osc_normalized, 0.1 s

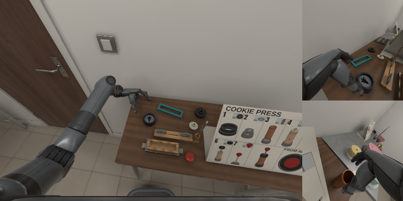R 269 -753 171, 0 1 -100, 12 -99 -1, 80, tips 16 -2 124, 28 95 125, 6 95 125, -13 40 67. L 557 49 93, -43 -51 -74, -76 65 -1, 92, tips 17 7 124, 29 -101 125, 6 -101 125, -13 -40 67. Base. Head 0 53. Camera 125 0 697, 61 0 -79, 0 -100 0

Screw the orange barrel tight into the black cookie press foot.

[-0.014, -0.014, -0.045, 0.000, 0.000, -0.014, -0.47, 0.000, 0.000, 0.000, 0.000, 0.000, 0.000, 0.000, 0.000, 0.000, 0.000, 0.000, 0.000, -0.037, -0.025, -0.063, 0.000, 0.000, 0.000, -0.76, 0.000, 0.000, 0.000, 0.000, 0.000, 0.000, 0.000, 0.000, 0.000, 0.000, 0.000, 0.000, 0.000, 0.000, 0.000, 0.000, 0.000]
